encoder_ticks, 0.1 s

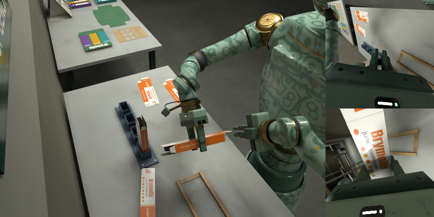R joints 67 24 -57 94 103 -80 -100, 523 21 220, 12 71 -70, 5 -71 -71, 53. L joints 68 47 -66 133 94 -67 -88, 376 28 234, 13 -73 -68, 16 69 -71, 11. Torso joints 335. Base. Camera 813 419 847, -28 -67 -68, -91 41 -2
2810,2317,1402,3120,3215,1142,908,53,2816,2579,1295,3558,3122,1290,1050,11,335,0,0,2048

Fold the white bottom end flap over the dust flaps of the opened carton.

2816,2307,1403,3121,3210,1136,865,50,2818,2569,1286,3572,3083,1276,1050,11,335,0,0,2048
